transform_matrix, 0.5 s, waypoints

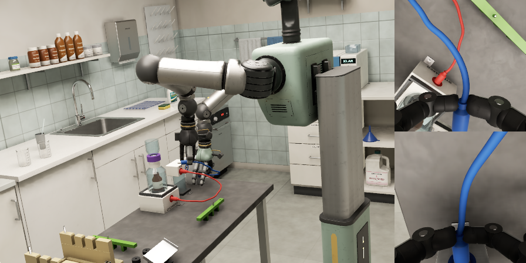R 599 -135 37, 6 1 -100, -11 99 0, 2, tips 0 -12 128, 23 89 140, 0 8 129, -23 77 145. L 469 137 202, 7 5 -100, -68 73 -1, 4, tips 0 14 128, 23 -78 146, 0 -8 130, -23 -78 145. Base. Camera -719 1562 792, 60 -76 -24, -80 -60 -11
right matrix: -0.992 -0.114 0.061 0.599 -0.114 0.993 0.008 -0.135 -0.062 0.001 -0.998 0.037; gripper: 0.002; thumb: 0.000 -0.012 0.128; index: 0.023 0.089 0.140; middle: 0.000 0.008 0.129; ring: -0.023 0.077 0.145
left matrix: -0.729 -0.680 0.072 0.469 -0.678 0.733 0.051 0.137 -0.088 -0.012 -0.996 0.202; gripper: 0.004; thumb: 0.000 0.014 0.128; index: 0.023 -0.078 0.146; middle: 0.000 -0.008 0.130; ring: -0.023 -0.078 0.145
base: 0.000 0.000 0.000

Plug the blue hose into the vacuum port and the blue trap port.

right matrix: -0.991 -0.113 0.068 0.618 -0.113 0.994 0.009 -0.133 -0.068 0.001 -0.998 0.038; gripper: 0.000; thumb: 0.000 0.010 0.112; index: 0.023 0.090 0.140; middle: 0.000 -0.025 0.099
left matrix: -0.729 -0.681 0.072 0.470 -0.679 0.732 0.050 0.137 -0.087 -0.013 -0.996 0.202; gripper: 0.000; thumb: 0.000 0.002 0.122; middle: 0.000 0.010 0.119
